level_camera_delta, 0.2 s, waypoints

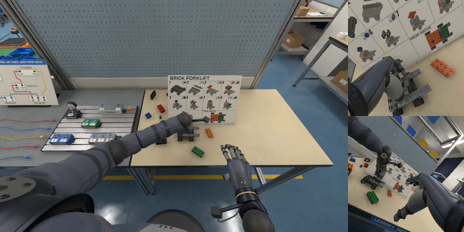R 203 543 219, 0 77 64, 0 -64 77, 96, tips 15 -12 123, 21 106 124, 4 106 125, -13 107 122, -28 104 102. L 99 673 476, 19 98 -5, -5 -4 -100, 4, tips 18 -33 106, 18 -60 107, 7 -45 63, -10 -43 56, -22 -41 51. Base. Head 15 50. Camera 1508, 0 76 65, 100 0 0

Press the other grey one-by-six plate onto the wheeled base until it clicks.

R500500500501500500500t500500500i500500500m500500500r500500500l500500500 L500502500500500500496t500495498i501505497m500500500r500500500l501500501
